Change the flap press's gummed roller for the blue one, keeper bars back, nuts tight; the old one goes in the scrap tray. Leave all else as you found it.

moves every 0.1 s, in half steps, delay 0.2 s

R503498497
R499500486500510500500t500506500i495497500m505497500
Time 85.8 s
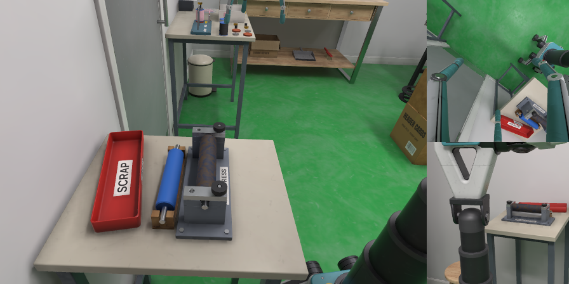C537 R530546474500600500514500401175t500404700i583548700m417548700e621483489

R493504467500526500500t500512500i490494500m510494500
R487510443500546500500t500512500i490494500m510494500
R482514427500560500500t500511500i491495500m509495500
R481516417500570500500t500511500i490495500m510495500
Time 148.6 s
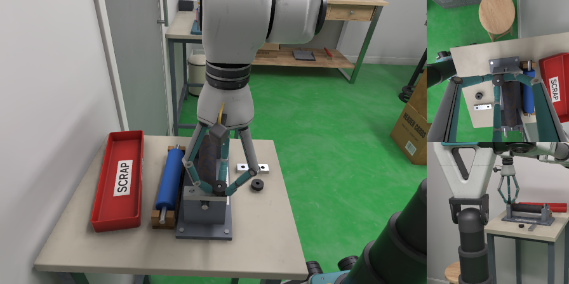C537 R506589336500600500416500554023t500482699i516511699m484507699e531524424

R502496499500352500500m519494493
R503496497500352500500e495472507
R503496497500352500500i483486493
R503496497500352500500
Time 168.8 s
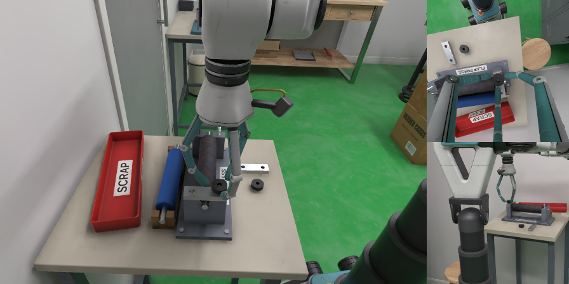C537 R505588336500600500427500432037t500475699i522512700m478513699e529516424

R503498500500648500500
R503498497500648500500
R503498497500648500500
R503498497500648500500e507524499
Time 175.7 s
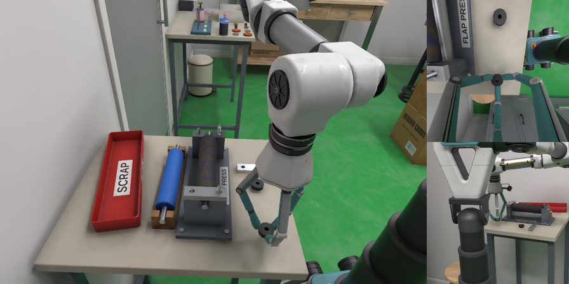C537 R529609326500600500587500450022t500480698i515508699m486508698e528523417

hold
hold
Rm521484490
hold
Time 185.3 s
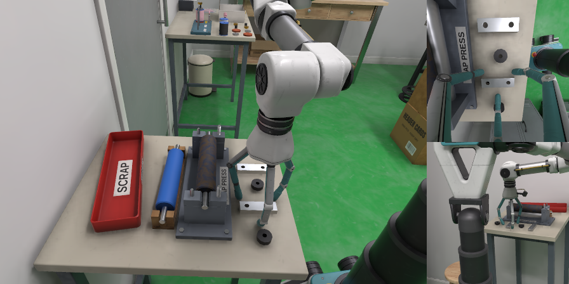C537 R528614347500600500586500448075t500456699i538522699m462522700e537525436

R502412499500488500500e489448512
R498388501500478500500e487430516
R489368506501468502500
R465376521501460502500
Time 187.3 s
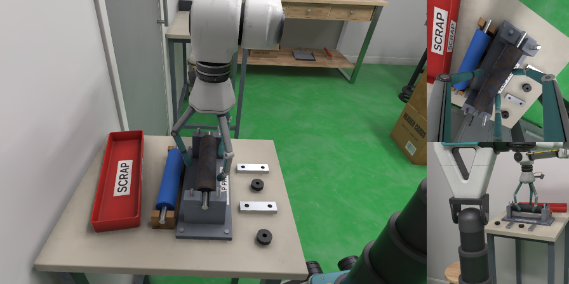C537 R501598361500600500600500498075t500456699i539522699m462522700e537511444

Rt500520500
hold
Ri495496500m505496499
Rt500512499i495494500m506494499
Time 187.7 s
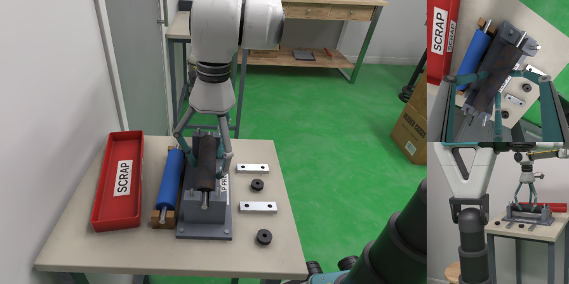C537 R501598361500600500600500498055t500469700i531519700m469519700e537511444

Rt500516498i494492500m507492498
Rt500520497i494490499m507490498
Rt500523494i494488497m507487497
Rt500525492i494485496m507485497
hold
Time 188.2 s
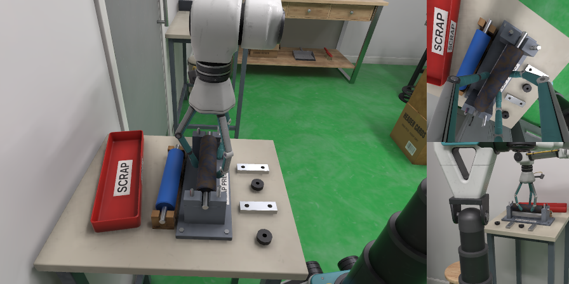C537 R501598361500600500600500498052t500472701i529519700m471519700e537511444

hold
hold
R504480499t500504499i500497500m500497500
R503458497t500506498i500495500m500494500e498476504
R499428498t500509496i500493500m500492499e497462505
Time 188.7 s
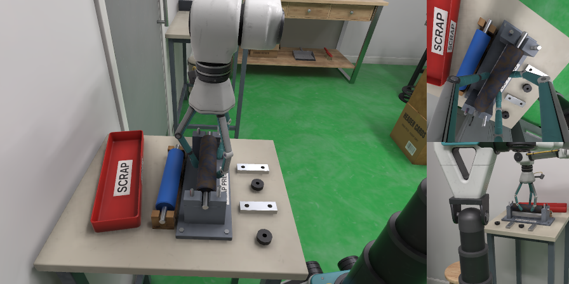C537 R501598361500600500600500498051t500473701i529519699m471519700e537511444

R484408500t500514495i499490500m501489499e496450508
R444416507499494506500t500518494i499488499m502488498
R399444513498490510500t500521494i498486498m503487498
R362474518499486514500
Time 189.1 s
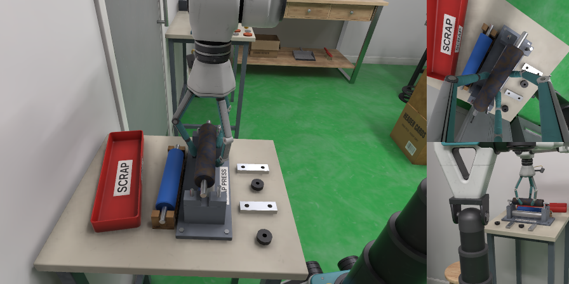C537 R500588361500600500600500498053t500471699i529519700m470518700e537507445

R346496520499486514500
R344504522500484516500
R350510522500486516500e479506458
R370524518500486516500t500505501i499498499m501498500e480510460
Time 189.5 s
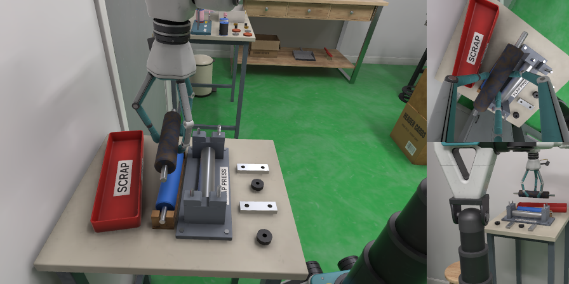C537 R477584364494600499600506505052t500472699i529519700m470518700e534504442

R393542515500486516500t500508501i499496498m502496499
R431558510502488512500t500512501i499494498m503494499
R461562506501490507500t500517498i498491497m503491498
R484552500t500520495i498489498m503489498
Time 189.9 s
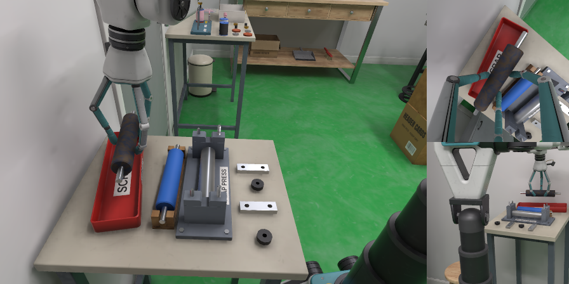C537 R456589367487599497598514513053t500471701i529519699m471519700e531505434

R496538498500496503500t500520492i497487498m503486497
R502522499
hold
hold
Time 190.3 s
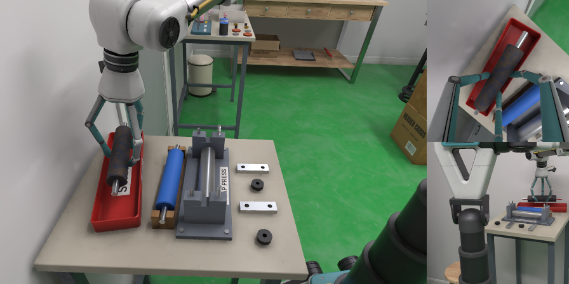C537 R452599368485599497597515517052t500473701i529519699m471519699e530510431

hold
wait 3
R502512499
R500530497
R500548497
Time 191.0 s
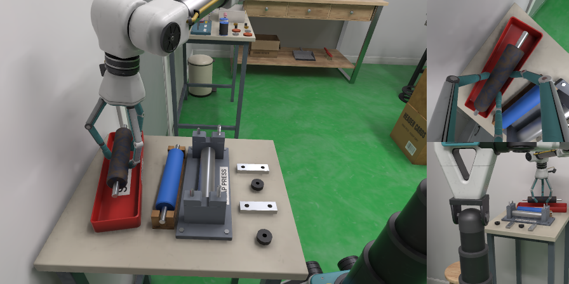C537 R452600368485599497597516517052t500473700i529519699m471519699e530511431

R500550497
R502542499
R503530500
R503514497
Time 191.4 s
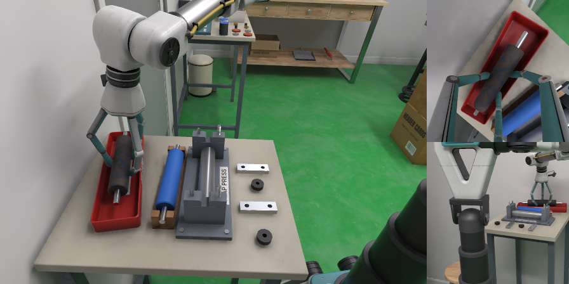C537 R451606368485599497597515517052t500473700i529519699m471519699e530514430

hold
hold
hold
hold
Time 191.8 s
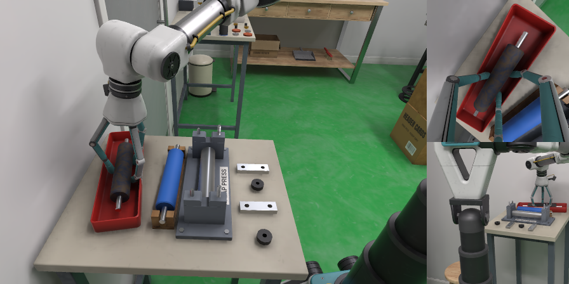C537 R451611368485599497597516517052t500473700i530519699m471519699e530517429

R503498500t500502500i500499501m500499501
Rt500499500i500499500m500500501
Ri501500500m499500500
Rt500499499i502500499m499500499
Rt500499500i503501500m498501500
R503498497t500498500i503501500m497501500
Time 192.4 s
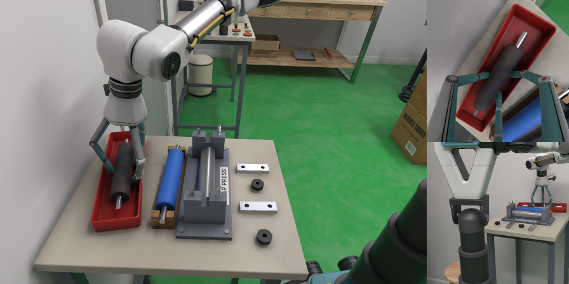C537 R451611368485599497597516517054t500470700i530520699m470520700e530517429

Rt500492500i506502500m494502500
Ri506502501m493501500
Rt500496499i506501500m494500500
Ri503500501
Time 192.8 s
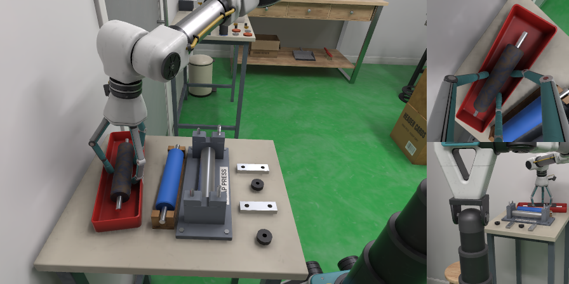C537 R451611368485599497597516517061t500467700i533521699m467521699e530517429

Ri497498500m504498500
Rm504498500
Ri495498500m504498500
Rt500507499i492495499m508495499
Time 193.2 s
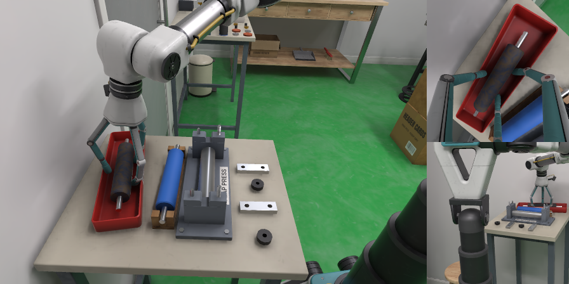C537 R451611368485599497597516517069t500463699i538521700m463521699e530517429

R504484499t500520496i476486494m524486494
R507466499t500530491i462478487m538478487e498478507
R513438500500502500500t500494501i506502501m494502501e501466517
R520408499500506500500t500492502i518504504m482504504
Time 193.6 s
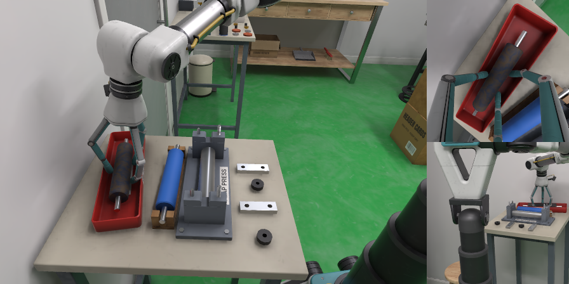C537 R452611368485599497597516517050t500468698i527517698m473517698e530517429

R543406493500512497500t500492502i525507505m475507505
R580436481501518489500t500497500i510503501m490503501
R606470472502520483500t500501500i500499500m500499500
R615494467502518480500i497498499
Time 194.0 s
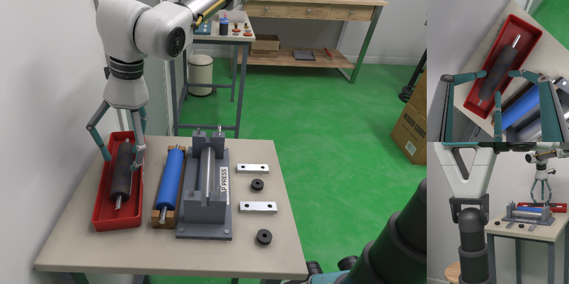C537 R454599368485599497598516514064t500461700i533519700m467519700e531510433

R604500472500516482500t500501500m503499500
R588504475502514483500i498500500
R569504480501512486500e503502503
R551502484502508490500e499500498
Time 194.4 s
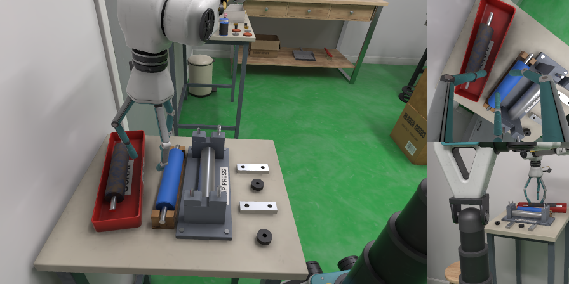C537 R472596364493600499600507504063t500462700i533519699m467519700e532510436

R534500488e501494504
R518498493500502497500e500500500
Re500502500
hold
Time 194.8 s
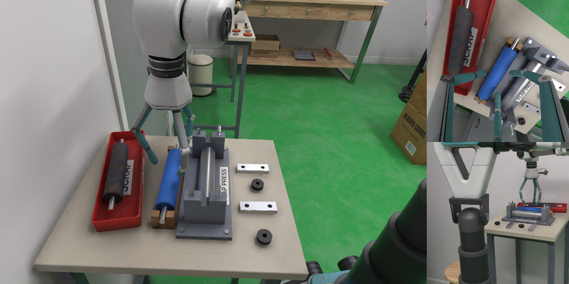C537 R481597361499600500600501498062t500462700i532519700m467519700e533510436

hold
hold
hold
hold
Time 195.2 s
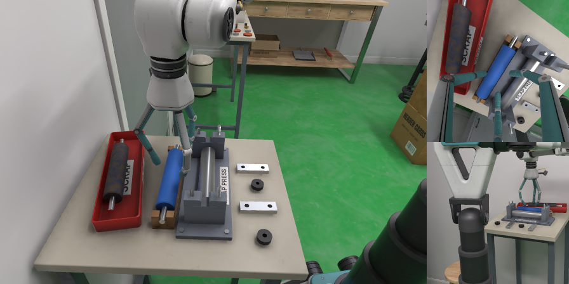C537 R482597361500600500600500498062t500462700i532519700m467519700e533510436

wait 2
R503506497t500495500i505502500m496502500
R502516496t500493500i506503500m494503500
R502532496m495503500
R500540497
R502544499
R502542499
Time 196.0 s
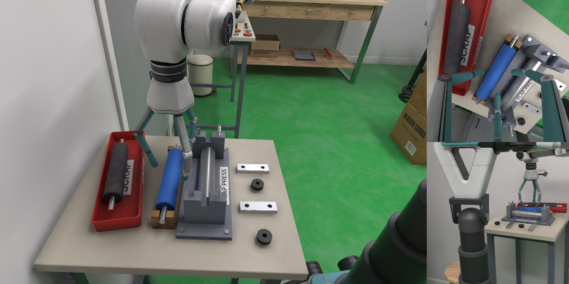C537 R482599361500600500600500498074t500456700i537521700m462522700e533511436

R502534499
R499524498
R497514500
R497508500
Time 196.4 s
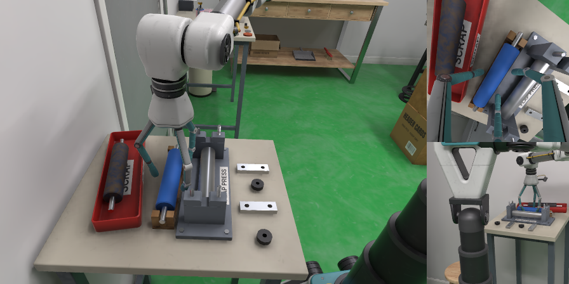C537 R482607361500600500600500498075t500456700i538522700m462522700e533515435

hold
R500500497
hold
hold
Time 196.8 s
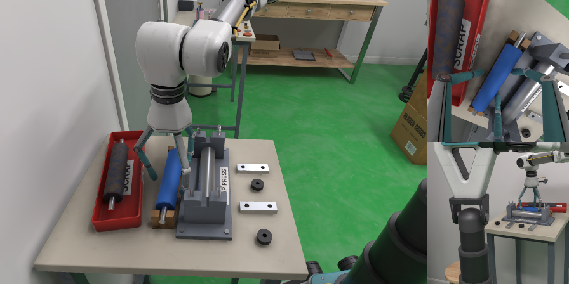C537 R481609361500600500600500498075t500456700i538522700m462522700e533516434

Rt500520500i491495500m509495500
hold
hold
Rt500509499i495497499m504497499
Rt500513498i495494499m505495499
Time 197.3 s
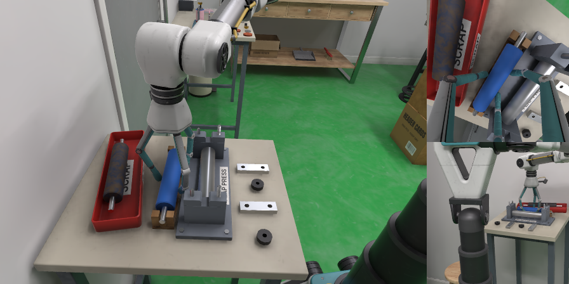C537 R481609361500600500600500498057t500470700i532519700m468519700e533516434

Rt500518496i493492498m507492498
Rt500521495i493489498m508490498
Rt500524494i492487498m508487498
Rt500526492i492484497m509485497
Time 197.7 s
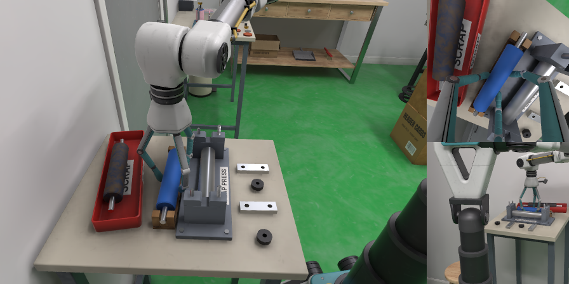C537 R481609361500600500600500498053t500472701i530520700m470520700e533516434

hold
hold
R503482497
R503464497
R502438499
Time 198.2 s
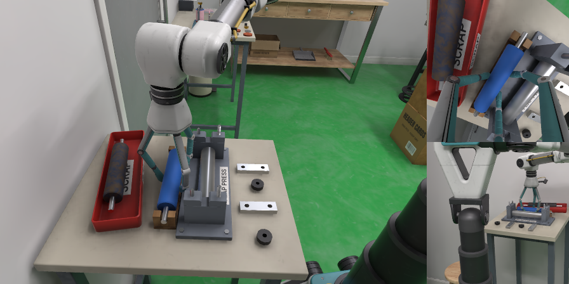C537 R481609361500600500600500498051t500473700i529519700m471520700e533516434

R503416500e497458513
R507392499e498448517
R517378499e500444518
R546390499e507454528
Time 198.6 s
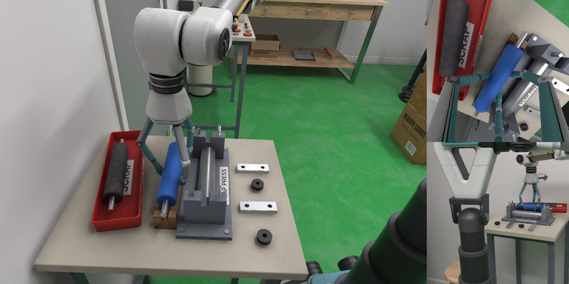C537 R481602361500600500600500498051t500473700i529519700m471520700e533513435

R575416500e516462539
R595452502
R594480501
R577508499
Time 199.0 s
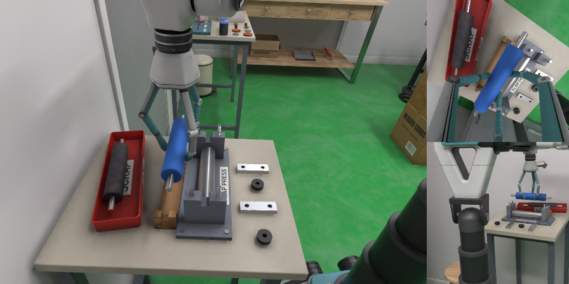C537 R487585361500600500600500498051t500473700i529519700m471520700e533505440

R556526498
R532532497
R516528497
R504516499
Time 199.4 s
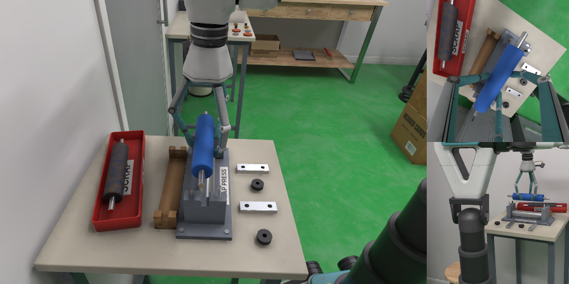C537 R499585361500600500600500498051t500473700i529519700m471520700e536505445

hold
hold
hold
hold
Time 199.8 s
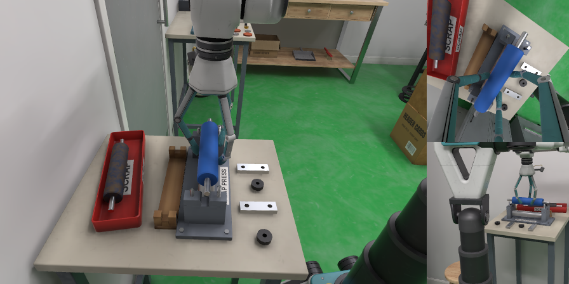C537 R501589361500600500600500498051t500473700i529519700m471520700e537507445

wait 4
R500500497
R499506498
R499512498
R499518498
R502522499
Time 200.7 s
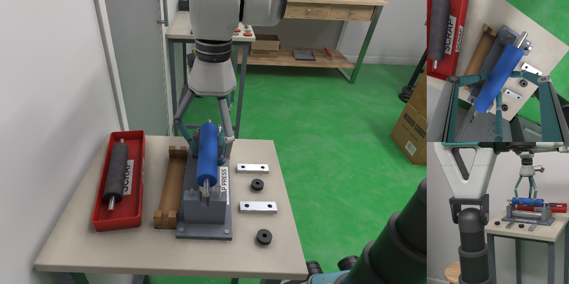C537 R501590361500600500600500498051t500473700i529519700m471520700e537507445

R503524497
R503524497
R503520497
R502516499
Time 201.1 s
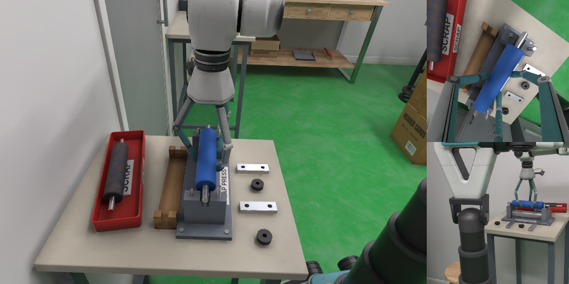C537 R500594361500600500600500498051t500473700i529519700m471520700e537509444

R502512499
R502508499
R503506497t500503499i500496500m500496500
Rt500505499i500494500m500493500
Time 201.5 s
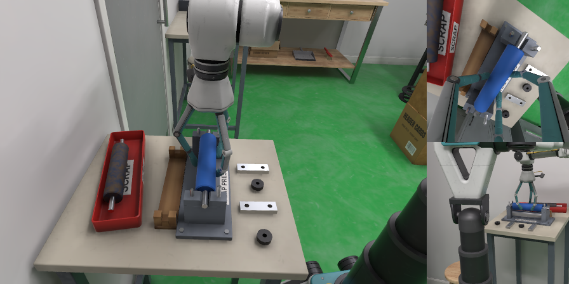C537 R500598361500600500600500498051t500473700i529520700m471520700e537511444

Rt500507498i499491499m500490499
Rt500511497i498488499m501487499
Rt500515496i497486498m501485498
Rt500519495i497484497m502483497
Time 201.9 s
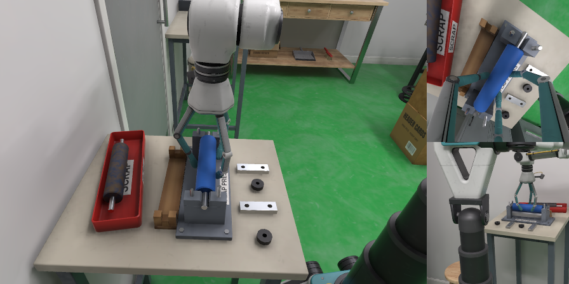C537 R501598361500600500600500498053t500471700i530519700m470519700e537512444

hold
R499498498t500503500i499497500m501497500
Rt500499500i500501500m500501500
Ri501501501m499501501
Rt500498500i502500500m498500500
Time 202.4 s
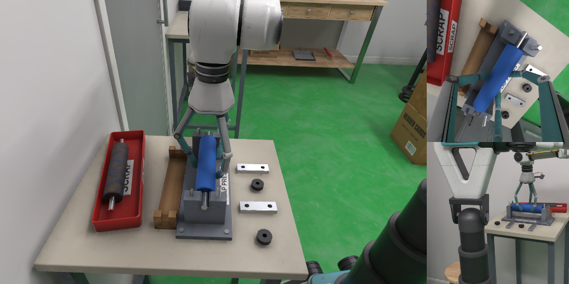C537 R501599361500600500600500498052t500471700i529518700m470518700e537512444

R502498499t500498500i503500500m497500500
Rt500497500i503500500m497500500
Rt500491500i507501500m493501500
Rt500493499i506500499m494500499
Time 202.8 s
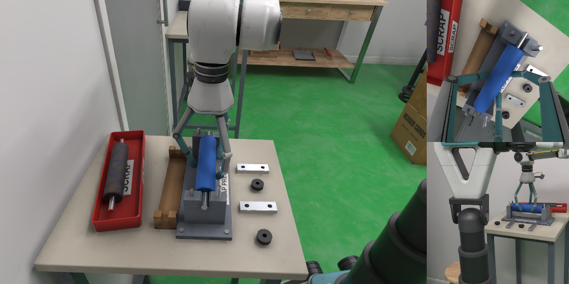C537 R500599361500600500600500498059t500469700i532521700m468521700e537512444

Ri506500499m494500499
Ri501499499m499499499
Ri499499500m501499500
hold
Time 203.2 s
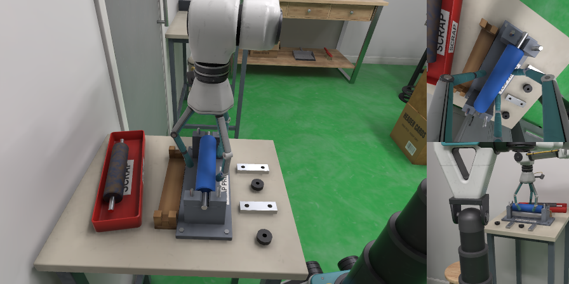C537 R500599361500600500600500498072t500461699i538522699m462522699e537512444

Ri498499500m502499500
R502496499
R502486499i498499500
R502468499501502502500m502499500
R503444497501506502500
R505420496500514500500
R523414487500522500500e498460507
